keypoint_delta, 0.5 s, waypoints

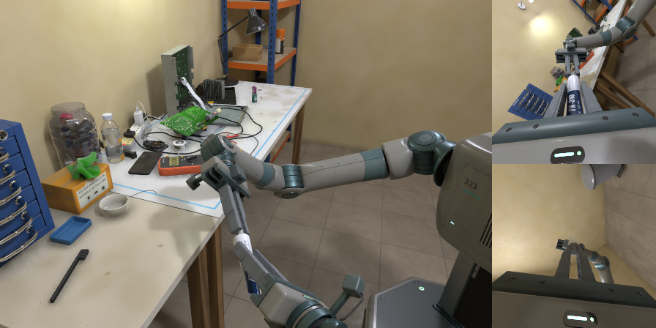R -11 438 533, 23 20 -95, 56 77 30, 14. L 7 447 472, -48 9 87, 66 69 29, 35. Camera 586, 0 48 88, 100 -1 0

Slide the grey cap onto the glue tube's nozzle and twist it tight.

R502501498498505500498494498 L500500500497496499503503501
